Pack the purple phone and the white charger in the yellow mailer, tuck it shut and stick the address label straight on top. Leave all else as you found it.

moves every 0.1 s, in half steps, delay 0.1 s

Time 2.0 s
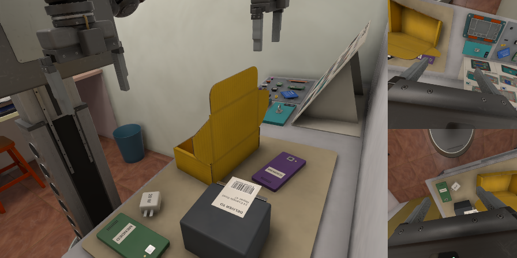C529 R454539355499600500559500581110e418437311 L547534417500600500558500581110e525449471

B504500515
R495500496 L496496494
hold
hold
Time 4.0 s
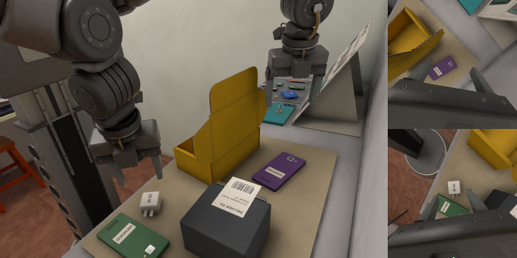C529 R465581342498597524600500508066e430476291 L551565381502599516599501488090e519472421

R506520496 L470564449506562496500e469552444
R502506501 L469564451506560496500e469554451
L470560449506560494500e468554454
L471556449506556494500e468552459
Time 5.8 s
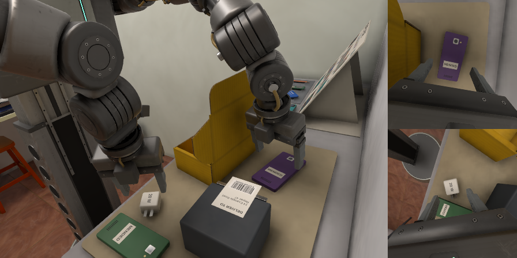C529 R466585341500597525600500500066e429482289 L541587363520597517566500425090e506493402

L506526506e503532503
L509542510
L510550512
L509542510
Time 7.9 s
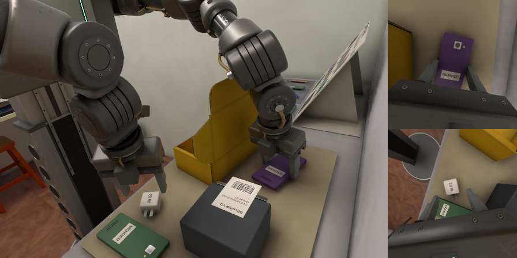C529 R466585341500597526600500500066e429482289 L543597365520597517565500424065e506504403

L499406497500540500500
L499400497500554500500
L498408495499560502500
L498414493499564502500e519414541
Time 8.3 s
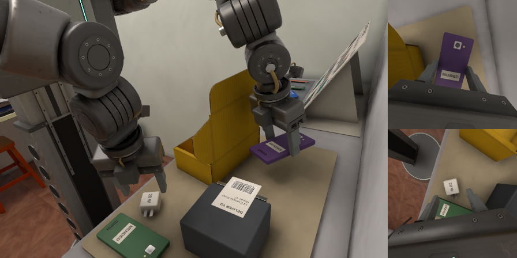C529 R466585341500597526600500500066e429482289 L543579365524596510538500408065e513487410

L499416491499566502500e512414538
L499412491500566500500
L496408492500566500500
L493406495499566502500
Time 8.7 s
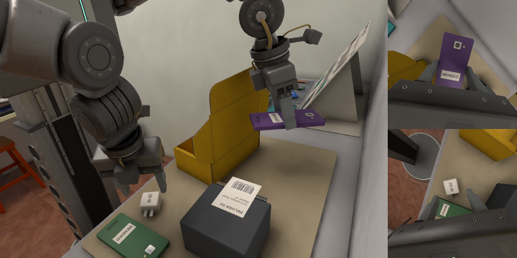C529 R466585341500597526600500500066e429482289 L543560363526597498492500400065e516469418

L490406499499566502500
L484416503500564500500
L478424509500566500500
L465436519500566500500e497442561
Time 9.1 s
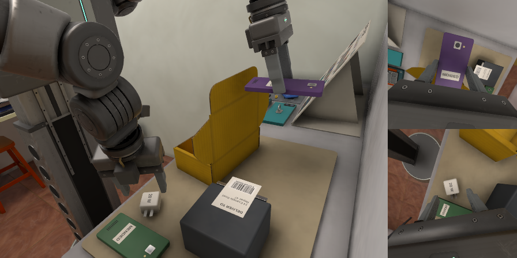C529 R466585341500597526600500500066e429482289 L540540363521597485441500419065e516451431

L456448529498566499500e500448566
L447464536498564499500e503460569
L440474542496564499500
L431486550496566499500
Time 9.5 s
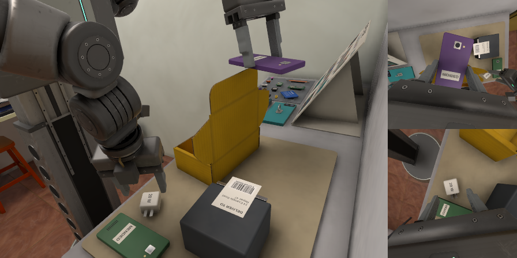C529 R466585341500597526600500500066e429482289 L530532369514596477414500450065e516444442

L427494555496566499500
L425506556497564501500
L425516556497566501500e511502559
L430536552497566501500e515514546
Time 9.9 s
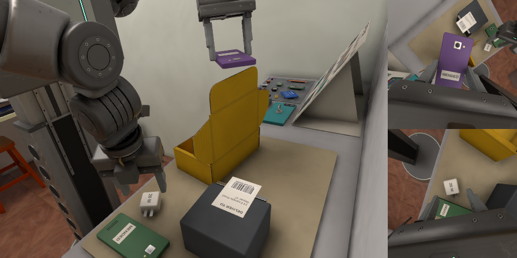C529 R466585341500597525600500500066e429482289 L515532380502595470400501496065e518441457

L444554544499564502500e521530525
L462578529502564501500e527548495
L483598513504560499500e535570474
L498608499504552499500e538588460
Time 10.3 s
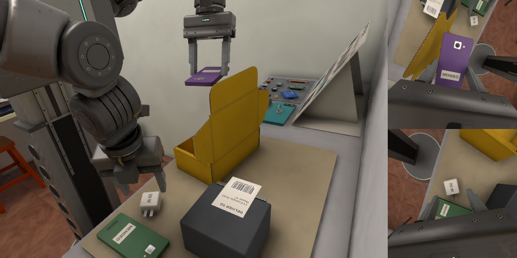C529 R466585341500597525600500500066e429482289 L505545388488595473409501542065e522447462

L508612495505542498500e530586453
L512610491503532497500e524588456
L509604493501522496500e521592465
L506578496501512498500e514566479
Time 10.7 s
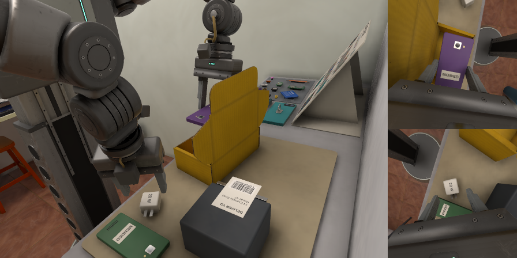C529 R466585341500597525600500500066e429482289 L506569387482596480425499566065e529465453

L503550497501506498500
L503524499
hold
hold
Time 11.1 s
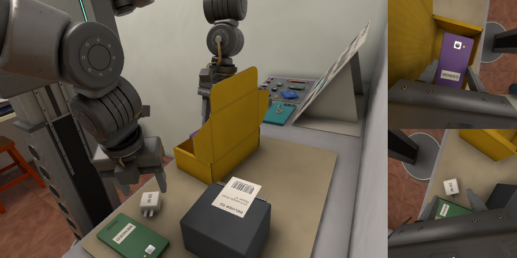C529 R466585341500597525600500500066e429482289 L507578386482597482428500569065e531475449

hold
R501516504 L500514500
R499532510 L501532498
R499550515 L501556496
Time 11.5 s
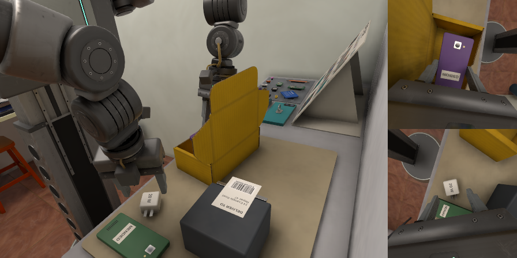C529 R466587342500597525600500500066e429483289 L507580386482597482428500569065e531476449

R501556515 L503570497e508570496
R499550515 L503566499e505570498
R499534510 L503552499
R498516506 L500536500498500499500
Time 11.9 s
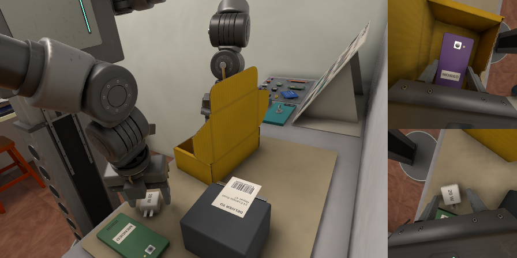C529 R466597344500597525600500500066e432491291 L508593386482597482428500569065e532488448

L498524499
R500500500 L498512499
L500504500
hold
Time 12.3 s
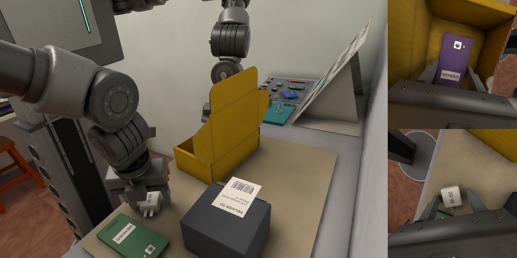C529 R466599345500597525600500500066e433493291 L507598385482597481428500569065e532493447

R500498500500498500468 L500500500500500500511
hold
hold
hold
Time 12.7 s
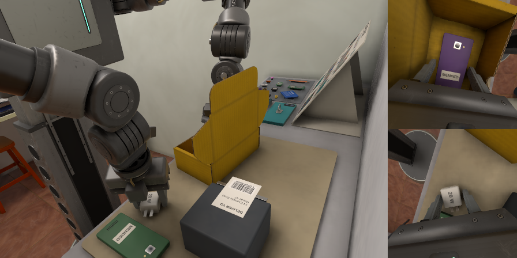C529 R466598345500597525600500501042e433493291 L508598385483597481428500569076e532493447

hold
hold
R500500500500502500492
hold
hold
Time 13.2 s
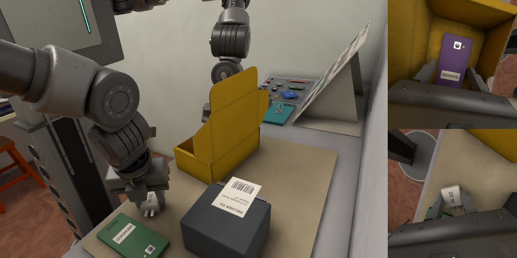C529 R466598345500597526600500500039e433493291 L508598385482597481428500569076e532493447

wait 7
R499486502 L497484501
R502470505 L497462501
R510446519502508501500 L497430503
R517430536502516501500 L499406508500500500494
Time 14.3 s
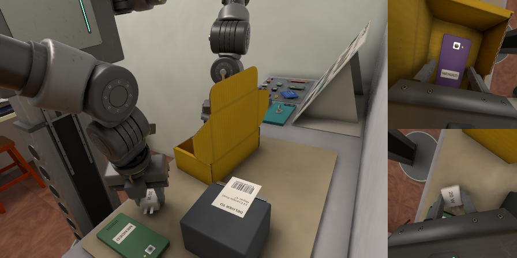C529 R467596345500597525600500500039e432491291 L507595386483597481428500569076e532491448

R529430555501526498500 L513400524503500499500
R539440574503532499500 L529410542506500496483
R548452579502536501500 L548434566509500493500e497434556
R555460577502538501500 L563454580510500491488e496446564
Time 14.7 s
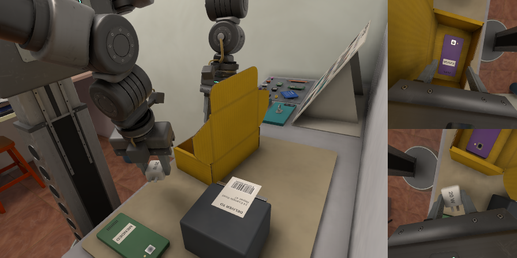C529 R472582356505596526599500483039e436484295 L510575390484597483428501569061e532476455

R565476574500538500500 L571464587512500491500e497462569
R571490574498538499500 L570466589512500491489e498482571
R571500574498538499500 L571464587510500489500e496486571
R571500574500538500500 L571464587510500489490e493484568
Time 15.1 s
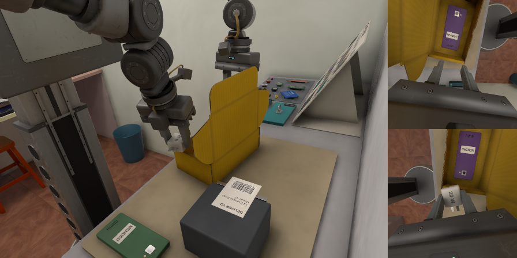C529 R485577372511596524590500457039e447482309 L524566408491599490427500569038e531468470

R576500561500536500500 L569464586512500490500e492492563
R578498543500532500500 L565466581512500491496
R563502525501522498500 L550474563509500493500
R540506512499512497500 L533484539506500494500
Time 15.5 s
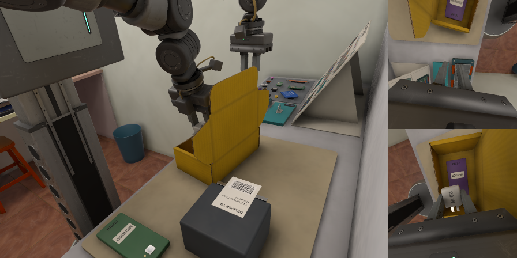C529 R501577385516597520576501435039e456485326 L538559426498600497427500569024e529466484

R518506502 L517492519
hold
hold
hold
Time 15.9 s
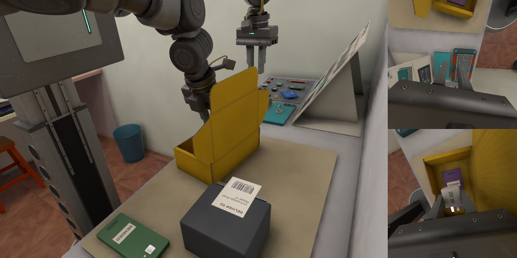C529 R507578386518597519572500431039e457486330 L543557432500600500427500569024e529465487

R500512500
R501528498
R501550496
R502562494500502500500
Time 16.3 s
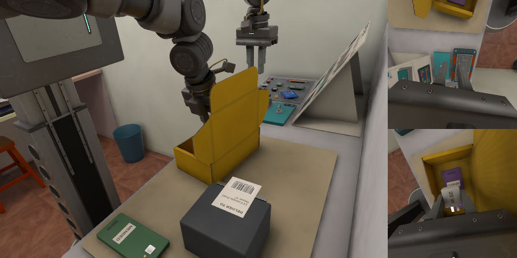C529 R507580386518597519573500431039e458488330 L543557432500600500427500569024e529465487

R501558496
R501544498
R500532500
R500524500500500500519
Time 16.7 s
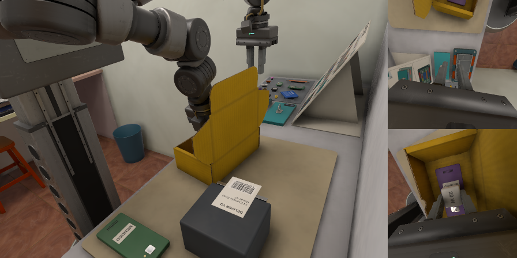C529 R507592385518597519572500431039e458497331 L543557432500600500427500569024e529465487

R500512500
hold
hold
hold
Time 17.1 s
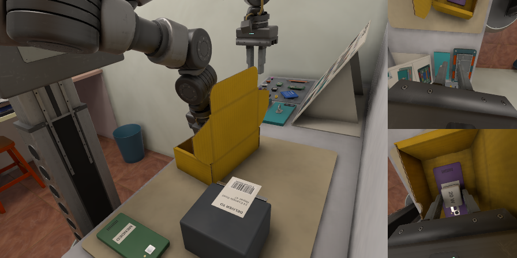C529 R507595385518597518572500431054e458499332 L543557432500600500427500569024e529465487

hold
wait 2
R498482499 L494496487501502498500
R497460501 L489494473503502497500
R496430501 L478488450506504494500
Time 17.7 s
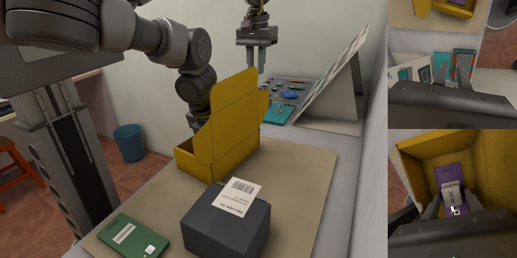C529 R507594385518597518572500431058e458498332 L542557431501600500428501569024e529464486

R491408497499500502492e496426492 L471484428508506490500
R478398479494500506500 L470480411508508488500
R461406456487500512484 L481482404508506488500
R446420438481500519500 L503486408507504492500
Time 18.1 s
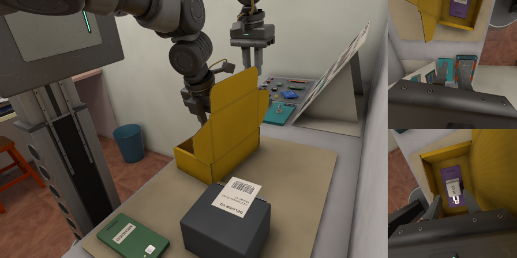C529 R505576384516597517572500431050e457484329 L537554417507600505431501572024e529460469

R440430425475502523490 L522492416504504495500
R437434420474502525500 L528496440
R444436418475502523494e477424500 L524500464
R475444415478502520500e482438508 L514500486
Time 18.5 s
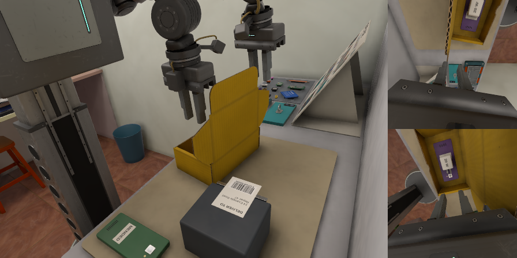C529 R493561369502600501571499430030e453468327 L540552400511599509433501574024e526459450

R510458414484500515500e490452522
R530478434492500510500e498468529
R534492459
R521498484 L501500498
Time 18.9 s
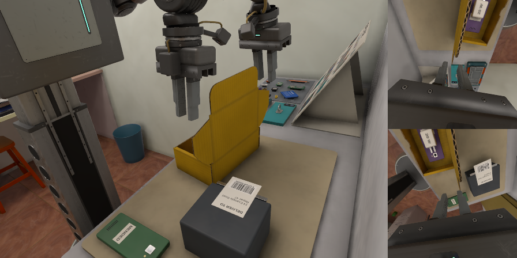C529 R493552353492599490571499430024e450457330 L542552398511599508433501574024e526460448

R506500496
hold
R498500499
R500502500498500499497 L499502502500500500497
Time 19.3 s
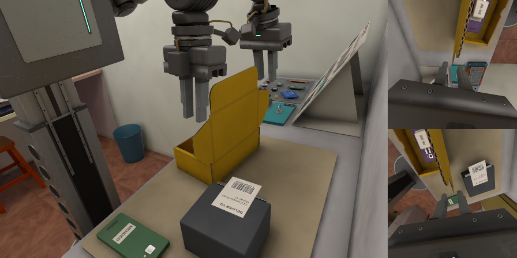C529 R495552351491599490571499430024e451457331 L542552398511599508433502574024e526460448

R501512498 L501512503500498500500
R499524497 L503524503500496500500
R497538497500498500494 L505540504500494500493
R496548494 L504548506500494500500
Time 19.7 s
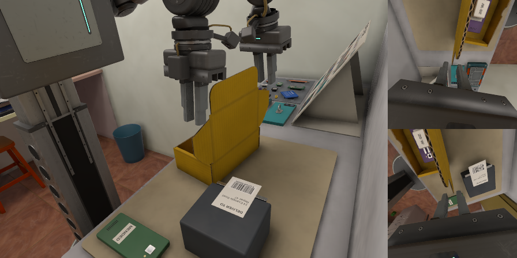C529 R495554351491599489571498430021e451459331 L542554398511599508432502573021e527462448

R498544495502498501497 L504544506500494500497
R499532496 L504532506
R499516497500500500500 L501516503
R498506499
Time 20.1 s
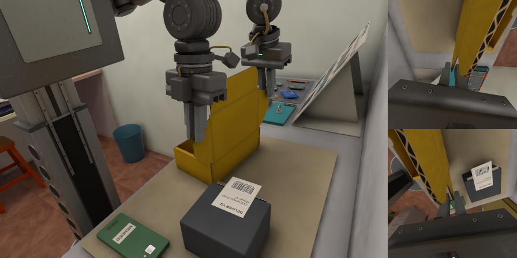C529 R495563349491599489572499431012e453465329 L543563399511599509429501570012e528468448

hold
R498500499500500500495 L498500499500500500495
L500500500
R500498500500500500497 L500500500500500500497
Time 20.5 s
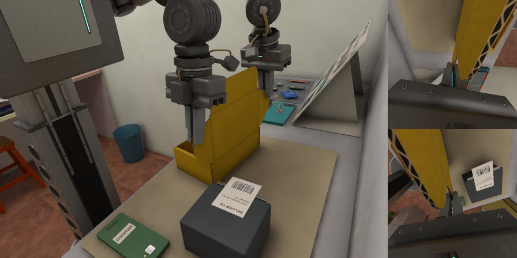C529 R495564349491599489572499431003e453465329 L543564399511599509429502570004e528468448

hold
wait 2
L500500500
L500500500500498500500
R499500504501510498500 L497500503500490500500
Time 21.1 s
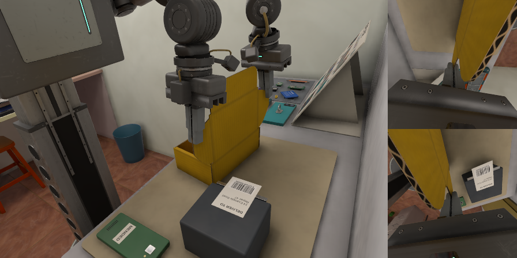C529 R495563349491599489572499431002e453465329 L543564399511599509429502570002e528468448

R495500507501522498500 L493500508500478500500e500498500
R493498512501538498500 L485500512500460500500e501500503
R494498517501552498500 L479498516500446500500e504504508
R494498521501560498500 L475500516500438500500e504508508
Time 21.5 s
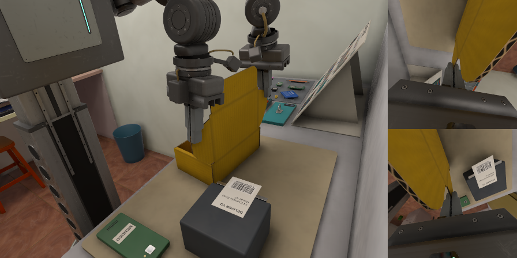C529 R494563351490599490560498420002e453466329 L542564401509599510418502558002e529468448

R496500524503564499500 L472500513499434502500e501498504
R497500526503566499500 L469500510499432502500e497492501
R501498526503566499500e503504503 L468498507501434503500
R505498527503566499500e502502505 L469500504499434502500
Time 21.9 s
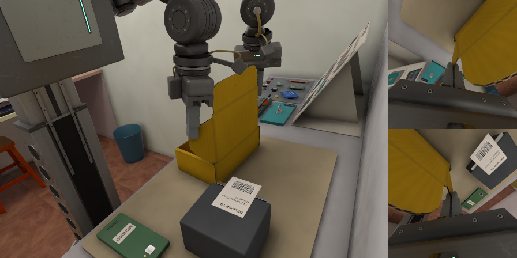C529 R493563355488599496519499402002e454470327 L537564404504599512401502515002e529468450

R509498529501566498500 L470500500499434502500e501502503
R511500529501564498500 L471500498499434502500e498494499
R514500526503564499500e503506503 L472500494499434502500e501500503
R516500525503566499500e503506503 L471500492499434502500
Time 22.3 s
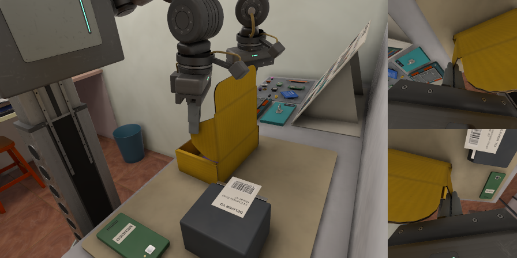C529 R494563361488599502472499404002e454472327 L531564404497599512406501467002e529468451

R515502522499562496500 L472500488499434502500
R502512524488544479500 L476500485499434502500
R485522524476520461500 L478502486498438499500
R473532522466502452500 L473508499486454486500
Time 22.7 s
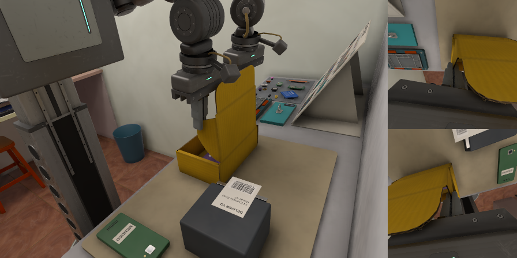C529 R496565366499600502434501425002e454473326 L525564402492599507436501423002e531472453

R470538519465490456500 L470518513474474472500
R477536517469488468500 L472528524469494461500
R485528512480490480500 L477532523470506459500
R492518504490494492500 L484526515477508464500
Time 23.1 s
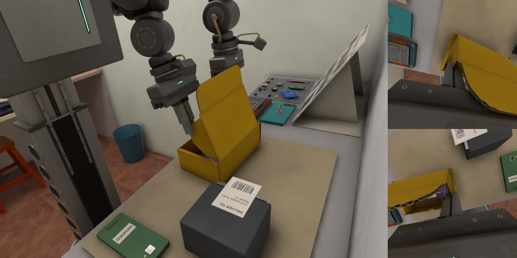C529 R492570369527595482437503422002e457474332 L520568404512599491448498414002e532475461

R497508497498498499516 L488516504484508473500e501516485
L494510498493506485500e499506485
hold
hold
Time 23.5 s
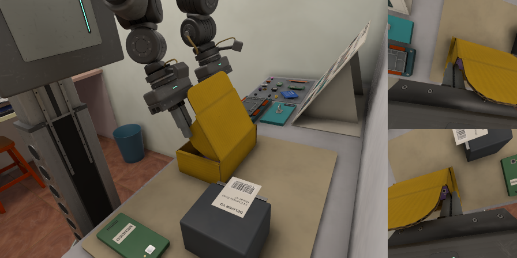C529 R491572369532592478439502421002e458475336 L517572406530593478444498417002e533478461

L500502500
hold
R498498499502498501500 L500502500500500500500
R490490503504494495500
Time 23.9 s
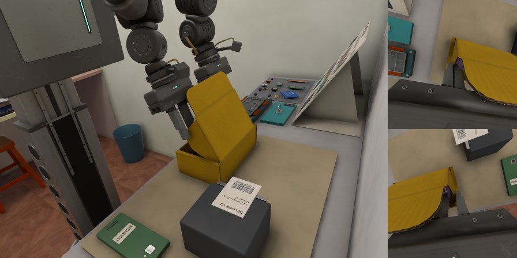C529 R491572370531593478439502421018e458475335 L517572406530593478444499417002e533478460

R482480504510488491500
R476470489525486496500e461482407
R475464468542486507500e427490348
R477462447554490515500
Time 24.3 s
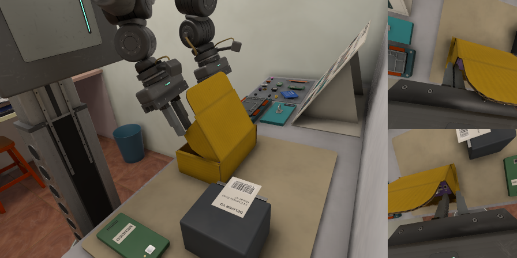C529 R488568370535593488444511418018e454473326 L517572406531592477444498417002e533478460

R479464439555488518505
R489466454549476500500
R496472475538466477511
R497478490526462463500
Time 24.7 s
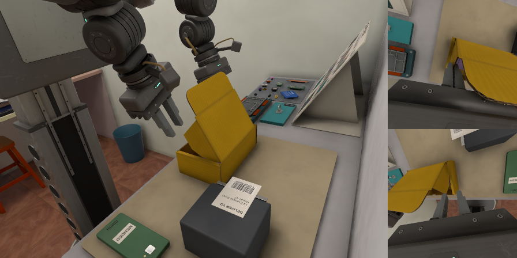C529 R484561359527592526452537420023e432477293 L517572406531593478444499417002e533478460

R499480496521460454505
R500480500519460452500
R498482499519462454506
R497480501524464456500
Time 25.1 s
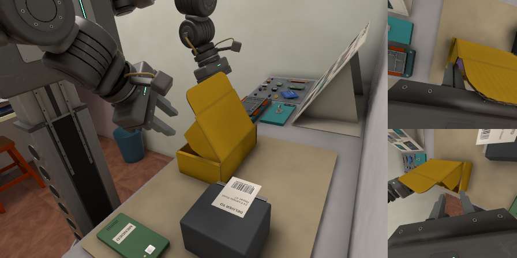C529 R484556358542575551490559420034e414489278 L517572406531593478444499417002e533478460

R499480504532470465500e437558475
R499484508540488489500
R503490510546506519500
R506494513548516537500
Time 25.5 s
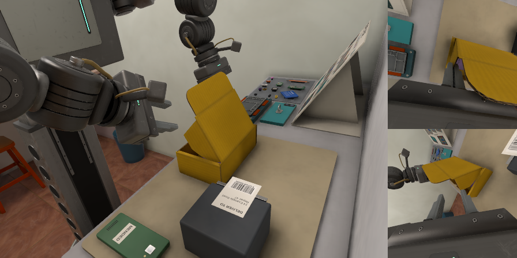C529 R483552359545551573519574436040e402501273 L517572406531593478444499417002e533478460

R507496511546518542500
R507494511546518542500
R507494509545518542500
R507494509545518542500
